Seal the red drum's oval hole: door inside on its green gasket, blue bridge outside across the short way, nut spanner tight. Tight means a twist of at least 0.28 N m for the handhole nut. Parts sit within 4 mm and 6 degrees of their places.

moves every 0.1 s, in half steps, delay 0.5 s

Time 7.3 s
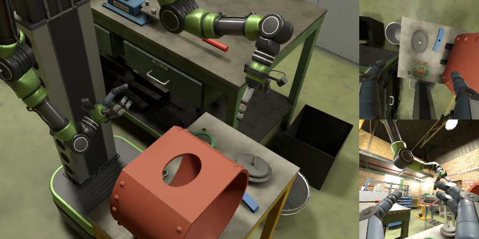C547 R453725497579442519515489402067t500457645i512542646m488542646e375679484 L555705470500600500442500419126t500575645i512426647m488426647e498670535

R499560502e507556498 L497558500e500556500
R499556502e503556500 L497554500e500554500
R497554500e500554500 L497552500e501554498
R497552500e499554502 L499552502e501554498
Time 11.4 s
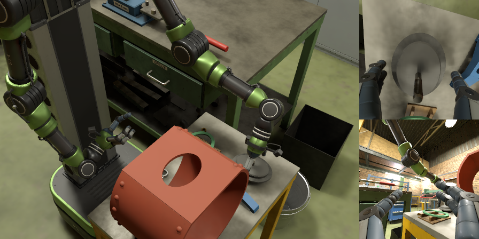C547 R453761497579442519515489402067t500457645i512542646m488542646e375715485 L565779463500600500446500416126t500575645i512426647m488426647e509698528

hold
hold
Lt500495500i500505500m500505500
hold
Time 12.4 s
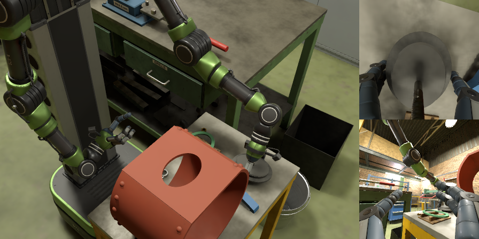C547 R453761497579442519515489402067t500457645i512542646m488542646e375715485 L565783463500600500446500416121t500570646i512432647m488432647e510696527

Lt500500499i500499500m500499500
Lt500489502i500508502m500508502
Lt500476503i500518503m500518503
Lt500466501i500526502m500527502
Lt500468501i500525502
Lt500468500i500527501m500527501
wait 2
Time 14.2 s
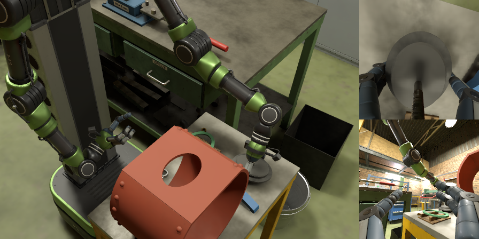C547 R453761497579442519515489402067t500457645i512542646m488542646e375715485 L565783463500600499446500416105t500561645i512439647m488439647e510696527

L471424525497504497500
L473440522
L484456513
hold
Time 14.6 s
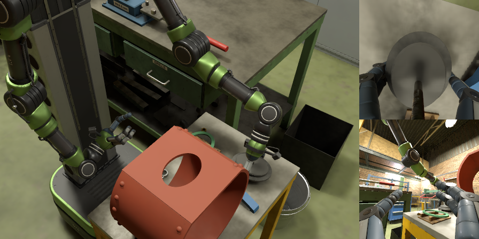C547 R453761497579442519515489402067t500457645i512542646m488542646e375715485 L565780464500600500446500416105t500561645i512439647m488439647e507699529

L497486500500502500500
hold
hold
hold
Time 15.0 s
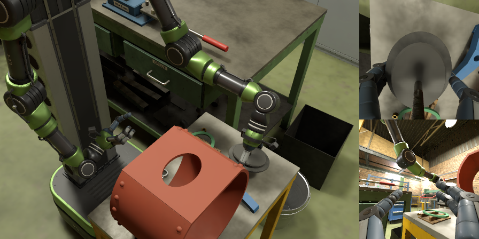C547 R453761497579442519515489402067t500457645i512542646m488542646e375714485 L561771467501600498445499417105t500561645i512439647m488439647e500704534

L491484508
L481480516497502497500
L465474531495506496500
L450466546492510493500
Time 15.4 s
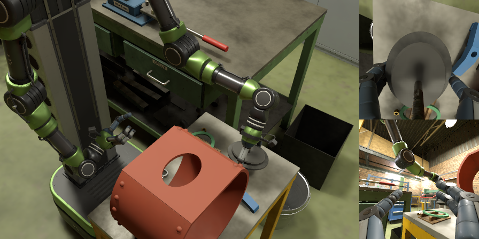C547 R453761497579442519515489402067t500457645i512542646m488542646e375715485 L560770467501600498444499417105t500561645i512439647m488439647e500704534

L432460560491512492500
L420456571489514491500
L414452576489516491500
L412452577489516491500
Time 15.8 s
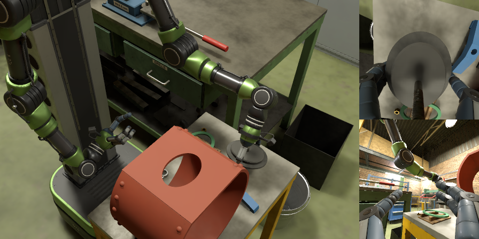C547 R453761497579442519515489402067t500457645i512542646m488542646e375715485 L558769469502600497443499418105t500561645i512439647m488439647e497706537

L411450576489516491500
L409452575487516491500
L404452568487518491500
L400452561487518491500
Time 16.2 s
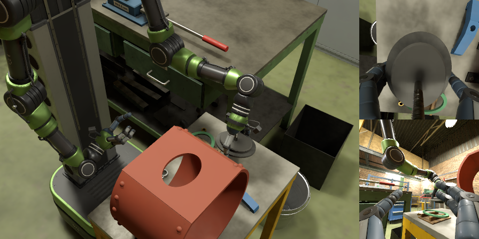C547 R453761497579442519515489402067t500457645i512542646m488542646e375715485 L546764479506599491437497423105t500561645i512439647m488439647e483713548

L395452552491522492500
L391452544492524493500
L389454534495530496500
L387456524498534499500t500467501i500525502
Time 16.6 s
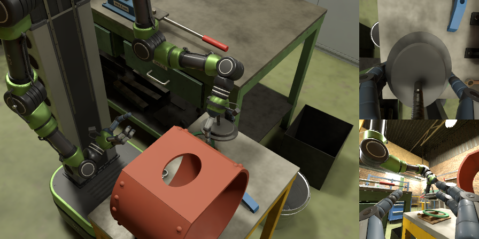C547 R453761497579442519515489402067t500457645i512542646m488542646e375715485 L531758491511598483430495429105t500561645i512439647m488439647e466716560

L386456513500538500500
L384458506502538501500
L382458499502538501500
L383460495499536502500
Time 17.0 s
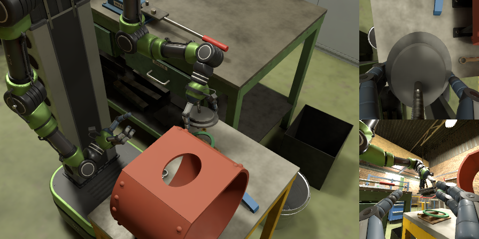C547 R453761497579442519515489402067t500457645i512542646m488542646e375715485 L514752498512596476421495439105t500561645i512439647m488439647e451715570

L383462492499536502500
L385466493500536503500
L393480498502536501500
L405496506502534501500
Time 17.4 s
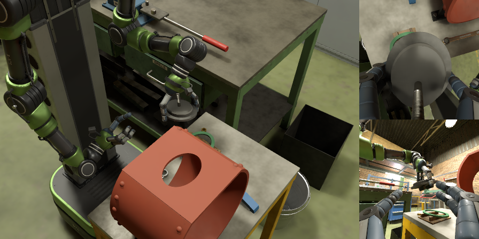C547 R453761497579442519515489402067t500457645i512542646m488542646e375715485 L495747499508596475410496458105t500561645i512439647m488439647e446713578

L420516513499530502500
L432526518499526502500
L445530518499522502500
L461524514500516500500
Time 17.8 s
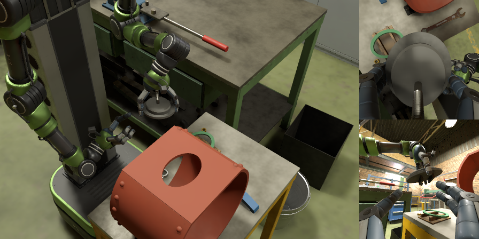C547 R453761497579442519515489402067t500457645i512542646m488542646e375715485 L476743498502596474403496477105t500561645i512439647m488439647e448712587

L477512509502510501500
hold
hold
hold
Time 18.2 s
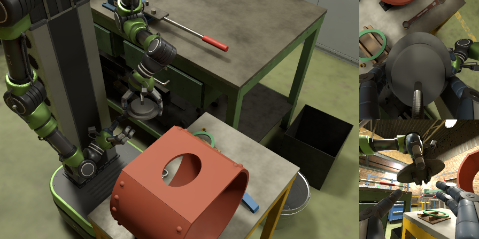C547 R453761497579442519515489402067t500457645i512542646m488542646e375715485 L465746499498596473400496491105t500561645i512439647m488439647e449710592

hold
hold
R507498498496500499500
R515494497493498499500
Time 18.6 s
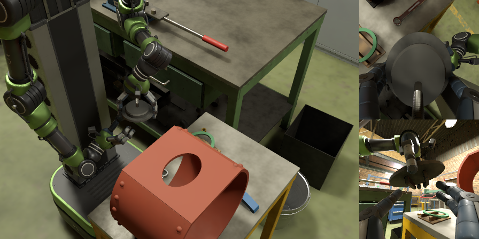C547 R453761497579442519515489402067t500457645i512542646m488542646e375715485 L461750500496596474400495497105t500561645i512439647m488439647e451709595

R524490500493498499500
R526484504494498498500
R525478508
R522474508
R518472510
R513476509
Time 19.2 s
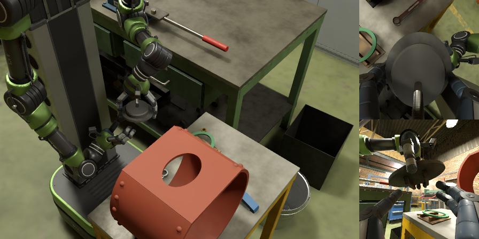C547 R455760497579442521515486402067t500457645i512542646m488542646e375715485 L461750500496596474400495497105t500561645i512439647m488439647e451709595

R508484507
hold
hold
hold
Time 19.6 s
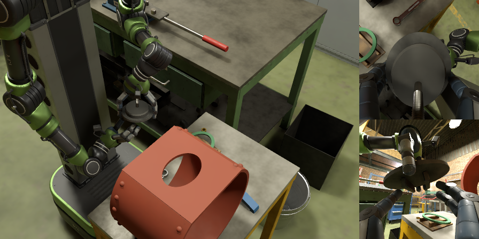C547 R459757498578442522516484403067t500457645i512542646m488542646e373714484 L461750500496596474400495497105t500561645i512439647m488439647e451709595

Rt500504500i500496500m500496500
Rt500512500i500488500m500488500
Ri500488500m500488500
Rt500512500i500488500m500488500
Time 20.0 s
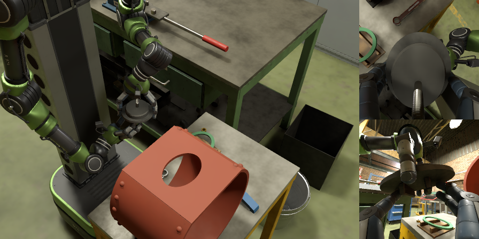C547 R460754499578442522516484403068t500457645i512542646m488542646e371714484 L461750500496596474400495497105t500561646i512439647m488438647e451709595

Rt500504500i500497500m500497500
Rt500514497i500490498m500492498
Rt500525492i500482495m500485496
Rt500528490i500478494m500482495
Rt500529490i500476493m500478494
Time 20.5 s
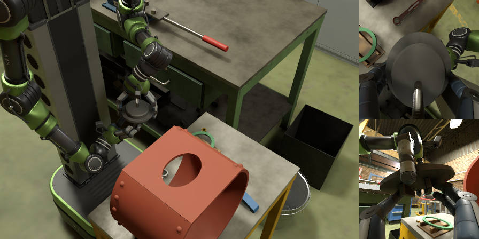C547 R460754499578442522516484403049t500466645i512532647m488532647e371714484 L461750500496596474400495497105t500561646i512439647m488438647e451709595

Ri500475493 L499492504
hold
Rm500478493
hold
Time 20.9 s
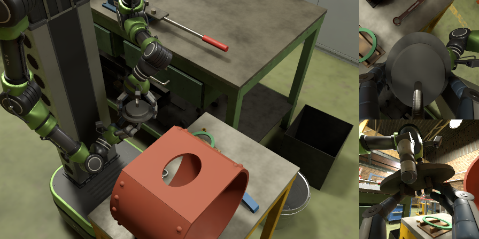C547 R460754499578442522516484403045t500468645i512531647m488529646e371714484 L461750500496596474400495497105t500561646i512439647m488438647e451709595

hold
L499500502t500477502i500521502m500521503
Lt500491503i500504501m500505502
Lt500518496i500484496m500486496
Lt500533488i500467487m500467487
Lt500537482i500468487
Lt500526484i500476487m500475487
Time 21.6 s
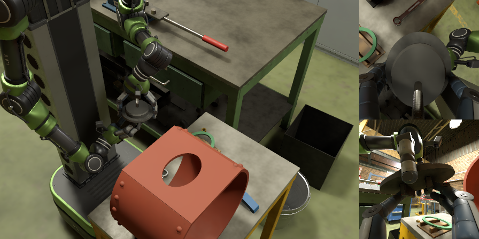C547 R460754499578442522516484402044t500469645i512531647m488529646e371714483 L461750500496596474400495496105t500561645i512439647m488438647e451709595

Lt500513490i500485490m500485490
hold
hold
R502488489 L499500510t500490507i500511506m500510505
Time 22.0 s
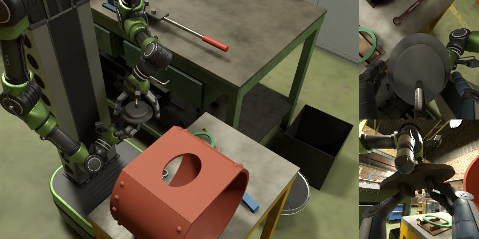C547 R460755499579442522516484403044t500469644i512531647m488529646e372714484 L461750500496596474400495497126t500590637i512413639m488412639e451709595

R502484476500500500500 L497500519t500488509i500513508m500513508
R503480460 L498500527
R502478452 L498500533503500500500t500496502i500502501m500501501
R503476444 L498498536506500500500t500498501i500502501m500502501
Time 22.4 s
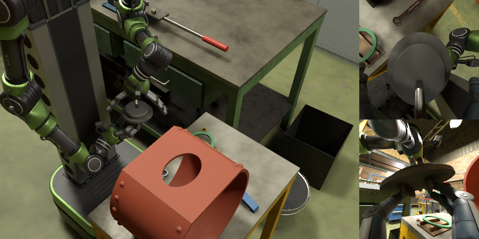C547 R460755499578442522516484403044t500469644i512531647m488529646e372714484 L461750500496596474400495497126t500602628i512399629m488399629e451709595

R503474442 L501498538508498499500m500502501
R506468441503502500500 L513500535510492498500
R507470443504504498500 L528504529507486495500
R504472443510514498500 L547510509495478490500
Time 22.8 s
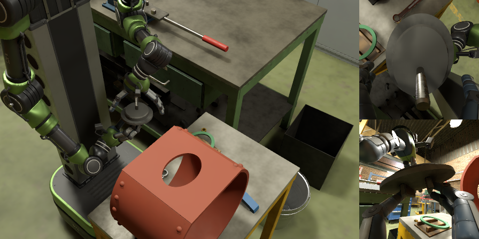C547 R460753494579443523516484403044t500469644i512531647m488529646e373714487 L461750504496597474400495497126t500591636i512410636m488410636e449708598

R504478440515524497500 L562518490483474486500
R501478435523534498500 L572522475474470481500
R500478429527538497500 L579524470470468480500
R501478425527540497500 L583524465469466481500
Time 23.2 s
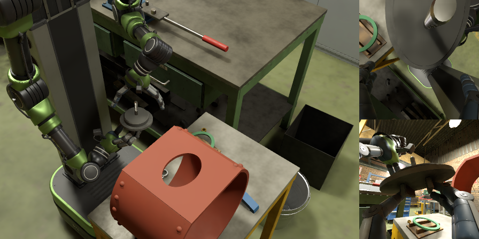C547 R461750484579443522516484402044t500469644i512531647m488529646e376714491 L463750510498598479400496493126t500590636i512411637m488411637e445706600

R503480423527540497500 L585526462469464481500
R502480428525538498500 L586524461469464481500
R501482435524536497500 L585524462469466481500
R501484450518528497500 L587524464470466480500
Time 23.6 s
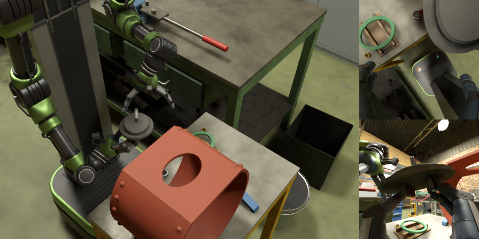C547 R462747473581441503500495400044t500469644i512531647m488529646e376714493 L474753507510594468403503478126t500590636i512411637m488411637e438705600

R503486466513520498500 L585526465470466480500
R503488481 L585526465469464481500
L584526467469464481500
L579532470470466482500
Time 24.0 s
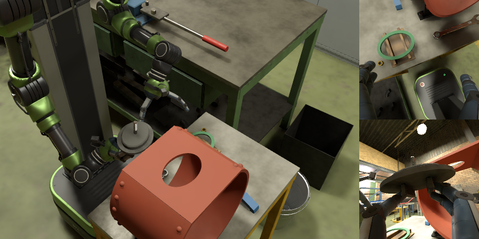C547 R462745461578441480481508402044t500470644i512531647m488530646e375714494 L487757501525587458409506460126t500590636i512411637m488411637e434704597

L570536473475470483500
L550538482482480487500
Rt500526492i500474492m500477493 L526536491490488494500
L510526498
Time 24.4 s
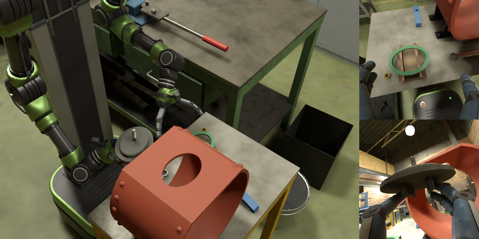C547 R462744455575443467470515406043t500470644i512531647m488530646e373713494 L504762494544574450420507440126t500590636i512411637m488411637e432706592

L503514500498498499500
hold
hold
hold
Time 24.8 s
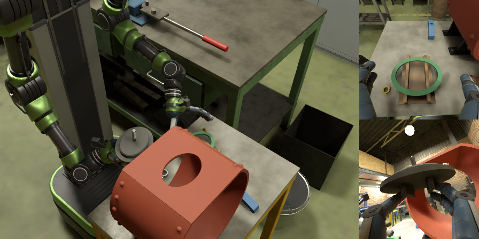C547 R462744455575443467470515406044t500470644i512531647m488530646e373713494 L514768491557565449430505429126t500590636i512411637m488411637e435707589

L500506500
L503516497
L507528495
L509538492
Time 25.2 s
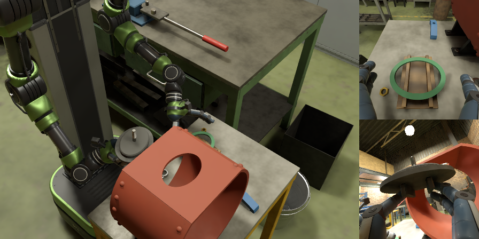C547 R462744455575443467470515406044t500470644i512531647m488530646e373713494 L514770491557564449431505428126t500590636i512411637m488411637e435708589

L512538492
L509534492
L507528495
L504524495
hold
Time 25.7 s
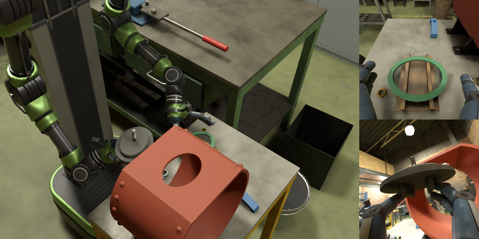C547 R462744455575443467470515406044t500470644i512531647m488530646e373713494 L515773490557564449430505428126t500590636i512411637m488411637e436708588

hold
hold
hold
Lt500496503i500503502m500504503
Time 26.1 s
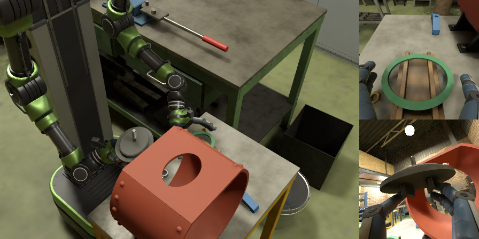C547 R462744455575443467470515406044t500470644i512531647m488530646e373713494 L517778489557564449431505428126t500590636i512411637m488411637e439710585

Lt500488508i500510508m500511508
Lt500488508i500510508m500511508
Lt500494504i500511507m500507505
Li500504502m500504502
Lt500495502i500503501m500507503
Lt500491504i500504501m500509504
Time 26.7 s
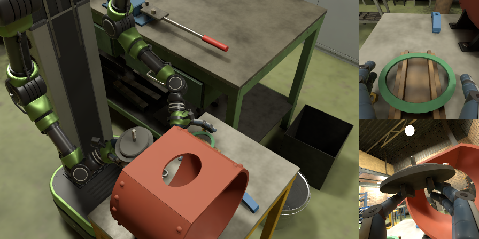C547 R462744455575443467470515406044t500470644i512531647m488530646e373713494 L517780488557564449430505428126t500588638i512413638m488413638e440710584

Lt500489504i500506502m500511504
hold
Lt500489505i500505502m500514506
hold
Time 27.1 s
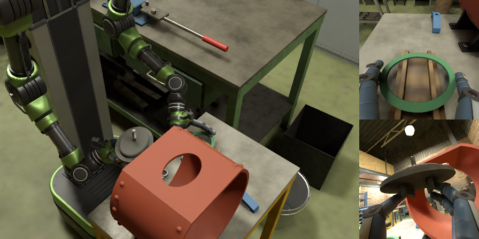C547 R462744455575443467470515406044t500470644i512531647m488530646e373713494 L517780488557564449431506428126t500581642i512423645m488417642e440710585

L500500503
L500498503
L502488501
L500472500
L496446499t500492503i500499500m500513506
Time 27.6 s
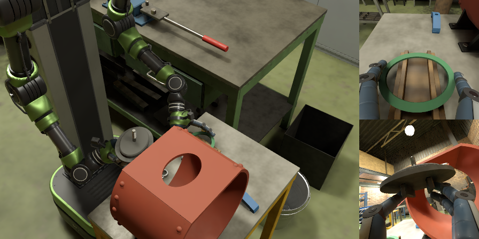C547 R462744455575443467470515406044t500470644i512531647m488530646e373713494 L517780488557564449430505428126t500579643i512428647m488417642e440710585

L491428498t500494502i500498499m500512505
L493438499t500496502i500497499m500512505
Lt500495503i500499500m500514506
Lt500491504i500501501m500515506
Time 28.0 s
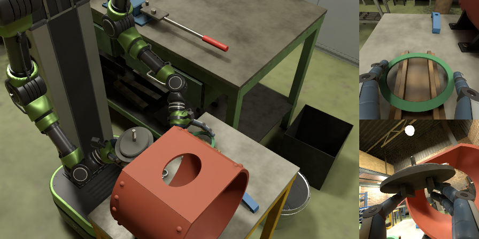C547 R462744455575443467470515406044t500470644i512531647m488530646e373713494 L517778488557565449431505428126t500579644i512430648m488417642e439710585

Lm500513506
Lt500492503i500501500m500511505
Ri500473491m500476492 L499498502t500495502i500498499m500510505
L497494500t500497501i500497498m500510504
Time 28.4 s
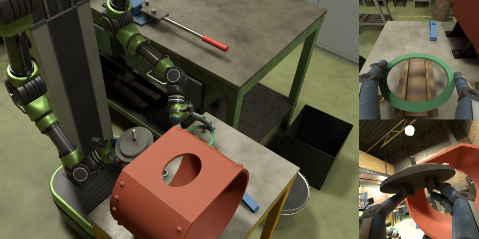C547 R462744455575443467470515406044t500470644i512531647m488530646e373713494 L516769488557564449431505428126t500580643i512428647m488418643e438709587

L494484498500498500500t500496502i500498499m500511505
L488468495500496500500t500495503m500511505
L481446492500494500500t500490504i500502501m500513505
L469424484502490501500t500490504m500512505
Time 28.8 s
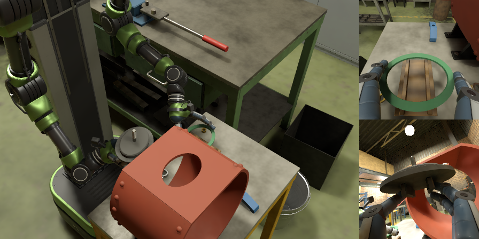C547 R462744455575443467470515406044t500470644i512531647m488530646e373713494 L516769488557564449430505428126t500579643i512429648m488417642e438709587

L455402472502486501500t500493503i500501500m500510504
L440390462500482503500t500496501i500498499m500510504
L433384458500480503500t500494503i500499500m500512505
L430382456499480504500t500494503m500511505
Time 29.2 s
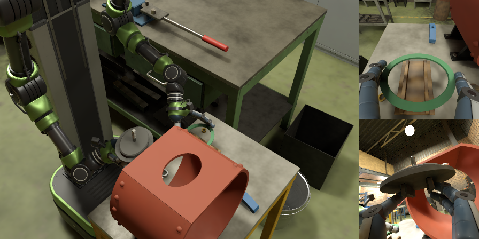C547 R462744455575443467470515406044t500470644i512531647m488530646e373713494 L515765487558565451432505427126t500580643i512427647m488419643e438708590

L430382456500480503500t500490504i500503501m500513505
L430382456500478503500
L429384457500478503500t500492503i500502500m500512505
L426390455500478503500t500492503m500514505
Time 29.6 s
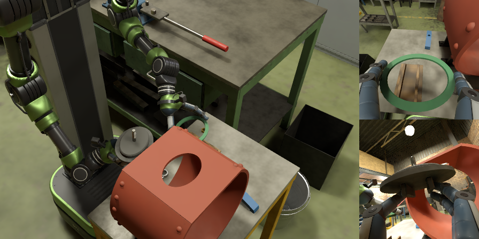C547 R462744455575443467470515406044t500470644i512531647m488530646e373713494 L507748481561566457438506421126t500580643i512428647m488419643e447708597

L418402451502478504500i500501500m500515506
L411422447502482504500
L406444443t500491504
L402466442
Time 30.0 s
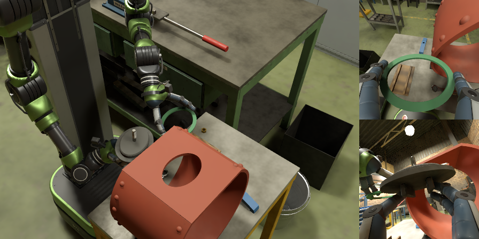C547 R462744455575443467470515406044t500470644i512531647m488530646e373713494 L496729474565567464447505415126t500578643i512430648m488418643e461711592

L402486442
L410506449
L426528460
L448548474
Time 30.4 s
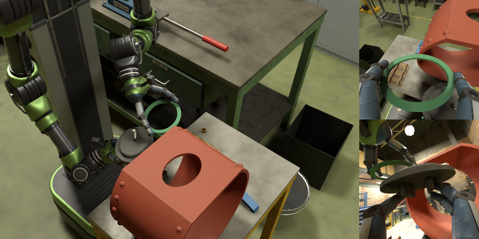C547 R462744455575443467470515406044t500470644i512531647m488530646e373713494 L482715465567569471456505410126t500579643i512431647m488419643e465716572

L469562487
L484564497
Rt500525493 L492556503
L496540505t500493503
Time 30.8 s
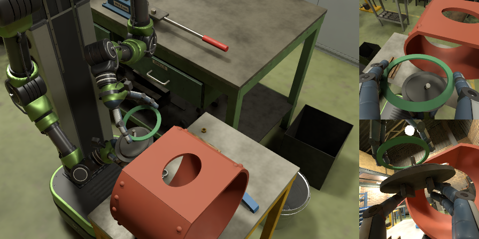C547 R462744455575443467470515406044t500470644i512531647m488530646e373713494 L469714456567569472457505410126t500579644i512431647m488419643e463716561

hold
hold
hold
Li500499500m500513505
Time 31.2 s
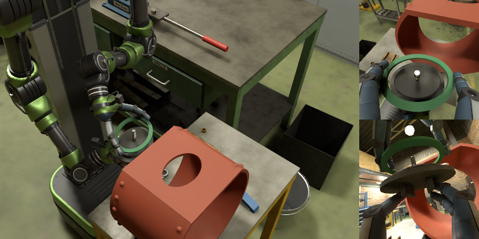C547 R462744455575443467470515406044t500470644i512531647m488530646e373713494 L464725453567569472457505410126t500579644i512431647m488419643e463716560

hold
Lt500493503
L499500504498500496500m500514505
L499502504497500492500t500492504i500501501m500514506
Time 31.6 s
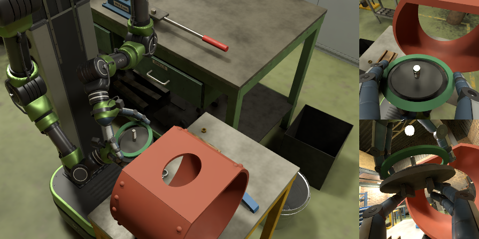C547 R462744455575443467470515406044t500470644i512531647m488530646e373713494 L463728453567569472457505410126t500579643i512430647m488419643e463716561

L498508506496500489500
L498512506498500490500
L499516504498500493500t500493503i500499500m500513505
L499518504t500495502i500497499m500511505
L499520504t500496501i500496498m500509503
L497520503t500496501i500496498m500508503
Lt500496501m500506502
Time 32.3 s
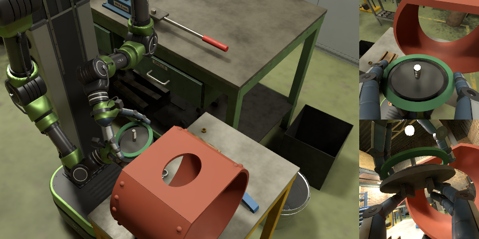C547 R462744455575443467470515406044t500470644i512531647m488530646e373713494 L464729453570566471457506410126t500579644i512430648m488419643e464716562

Lt500494503i500500499m500508504
Lt500490504i500504501m500511504
Lt500489505m500512505
Li500504502m500513505
